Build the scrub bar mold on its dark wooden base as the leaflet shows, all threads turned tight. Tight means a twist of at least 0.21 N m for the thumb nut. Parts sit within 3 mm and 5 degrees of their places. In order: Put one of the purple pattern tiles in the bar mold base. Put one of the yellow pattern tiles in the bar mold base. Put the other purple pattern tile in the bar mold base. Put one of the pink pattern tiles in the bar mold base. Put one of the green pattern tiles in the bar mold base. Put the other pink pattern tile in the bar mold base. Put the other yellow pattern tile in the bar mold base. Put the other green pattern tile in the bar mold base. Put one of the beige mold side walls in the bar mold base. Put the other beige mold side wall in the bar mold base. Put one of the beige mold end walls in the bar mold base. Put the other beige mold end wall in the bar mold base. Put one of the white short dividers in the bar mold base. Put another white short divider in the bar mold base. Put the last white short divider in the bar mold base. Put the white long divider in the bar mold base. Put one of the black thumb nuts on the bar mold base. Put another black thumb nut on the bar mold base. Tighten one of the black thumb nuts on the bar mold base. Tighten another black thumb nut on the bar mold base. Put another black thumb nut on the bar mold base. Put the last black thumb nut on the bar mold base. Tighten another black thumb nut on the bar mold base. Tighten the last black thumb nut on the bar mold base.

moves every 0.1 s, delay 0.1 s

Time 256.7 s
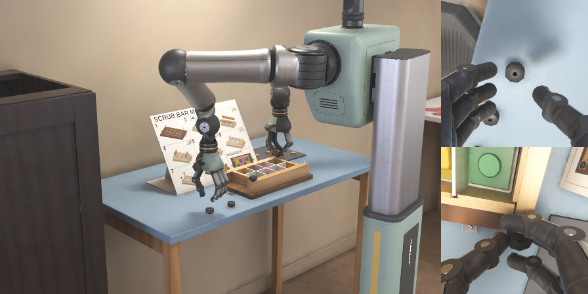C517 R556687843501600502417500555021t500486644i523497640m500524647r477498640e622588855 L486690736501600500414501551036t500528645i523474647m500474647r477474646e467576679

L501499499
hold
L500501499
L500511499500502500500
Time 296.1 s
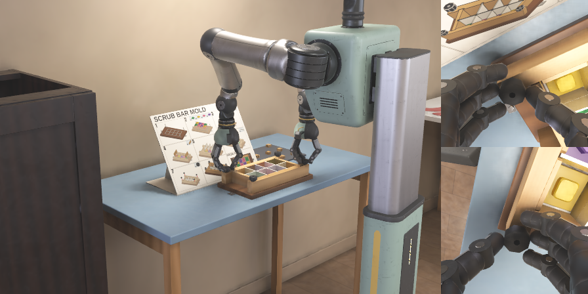C517 R578686817500600501403500524028t500479645i523516645m500525647r477516645e632585856 L501686799500600500593500537027t500521645i523483645m500476647r477484645e492570738

R500499499501441500500t500494500i500507501m500502500 L500499500500444501500t500506500i500494501m500498499
R500499500501442500500t500497500m500499499r500504501 L500499499500445500500t500502500i500496501m500501500r500496501
R500500500500443500500m500497499r500503500 L499499499500445500500m500502500
R500500499500442500500e500496500 L499499499500445500500m500502500
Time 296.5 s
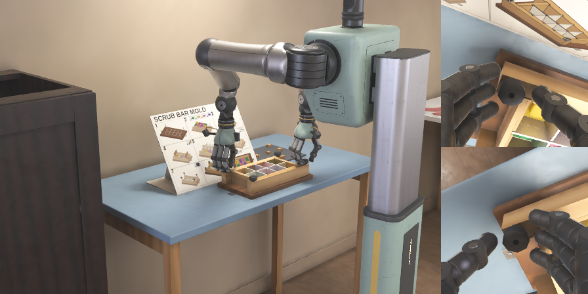C517 R578686817499600501413500451037t500473645i523524646m500528647r477523646e632584856 L501686799500600500545500589037t500527645i523477646m500473647r477477646e490576736

R500499499501442500500i500501500m500498500 L500499499500445500500i500499500r500499500
R499498499501443500500 L499499499499445501500
R499499499500442499500 L499499498499445501500e501513500
R500500499500442499500 L500499498500445500500e500506500
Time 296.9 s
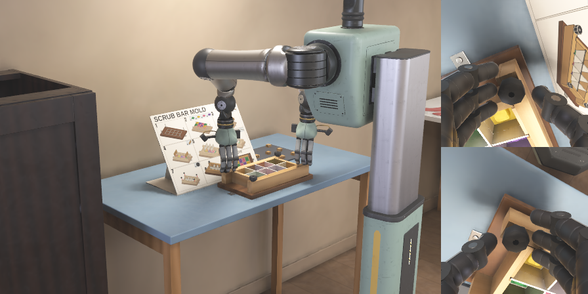C517 R578686817499600500491500400035t500473645i523525647m500526646r477525646e632582856 L501686799500600500455500589035t500527645i523475646m500475647r477475647e488584733

R500499498500442500500 L500500498500445500500e500502499
R499499498501442500500 L500499498500444500500e500503499
R499499498501442500500 L500499497500444500500e500500501
R499499498500442500500 L500499497500444500500e500499500
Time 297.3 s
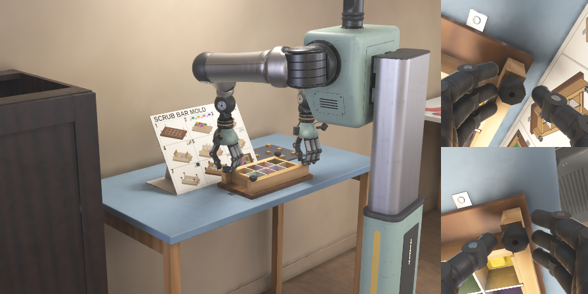C517 R578686817500600499570500428034t500473645i523525647m500525646r477525646e631581856 L501686799500600500404500528035t500527645i523475646m500475647r477475647e487585733

R500499498500442500500 L500499497499445500500e501502500
R500499498500442500500 L501499498499445500500e502501502
R500499497500442500500 L501499498499444500500e502499502
R500499497501443500500 L501499498500445500500e501499502
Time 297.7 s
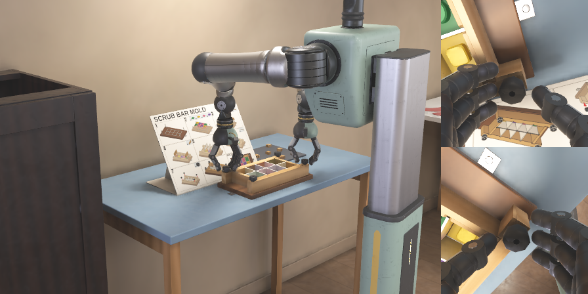C517 R577686817501600498600499507034t500473645i523525647m500525646r477525646e629579856 L500686799500600500415500448035t500527645i523475646m500475647r477475647e487585733

R501499498501443500500 L501499498500445501500e501499500
R501499498500443500500 L501500498500445500500e501503502
R501499498500442500500 L502499498500444500500e501501502
R501499498500442500500 L501499498500444500500e501501503
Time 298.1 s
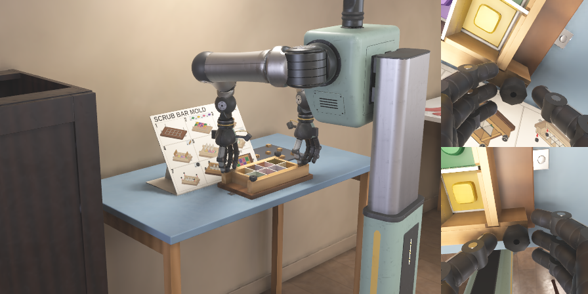C517 R577686817501600499561500580034t500473645i523525647m500525646r477525646e627578856 L501686798500600500480500402035t500527645i523475646m500475647r477475647e487584732

R501499498500442500500 L502499499500445500500e501502501
R501499498501444500500e494495501 L501499499500447500500
R501499498501462500500 L500499498500463500500
R501499499500484500500 L500499498500484500500
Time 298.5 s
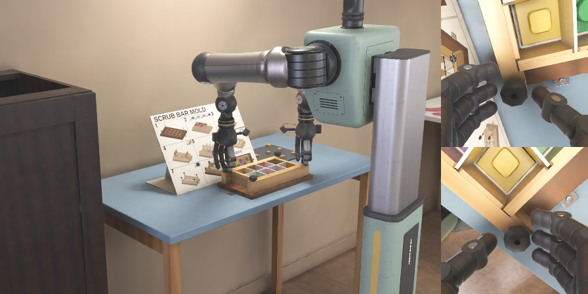C517 R578686816501600501483500598034t500473645i523525647m500525646r477525646e625576856 L501686798500600500555500417035t500527645i523475646m500475647r477475647e487586732

hold
hold
L501499499
hold
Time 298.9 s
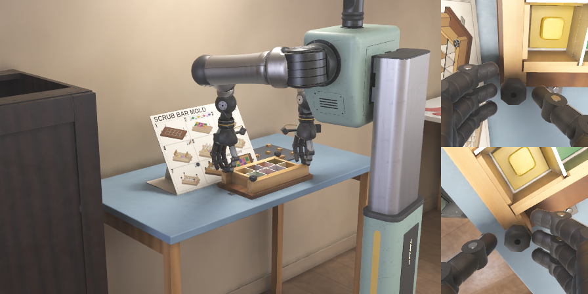C517 R578686817501600500476500597034t500473645i523525647m500525646r477525646e626576856 L501686798500600500561500421035t500527645i523475646m500475647r477475647e487587732

R499499498500501500500t500503500i500497500m500498500r500498500 L500499499500501500500t500497500i500503500m500503500r500503500
R499499498500502500500t500505500i500495500m500495500r500496500 L500499499500502500500t500495500i500505500m500505500r500505500
R500499499500503500500i500495500r500496500 L500499498500503500500t500495500m500505500r500505500
R501499499500503500500t500505500i500495500m500495500r500496500 L501499498500503500500t500495500i500505500m500505500r500505500
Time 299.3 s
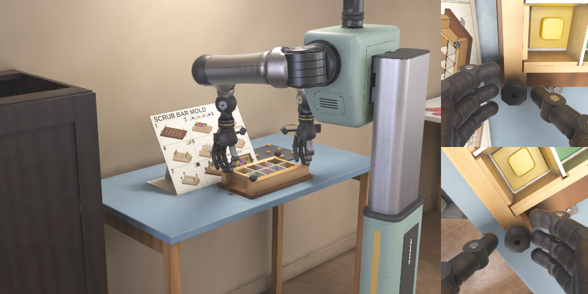C517 R578686816501600500478500597031t500475645i523523647m500524647r477523646e625576856 L501686799500600500560500420030t500525645i523477646m500477647r477477647e487587732

R501499498500504500500t500505500i500496500m500501500r500496500 L501499498500504500500t500495500i500504500m500505500r500504500
R501499498501504500500i500497500r500496500 L501499498500504500500t500495498i500502499m500503499r500502499
R500499498501503500500t500504498i500498499m500496499r500499499 L500500498500503500500t500487495i500505498m500508497r500506498
R500499498500503500500t500513495i500493498m500489498r500494498 L500500498500503500500t500480490i500509496m500512495r500509496
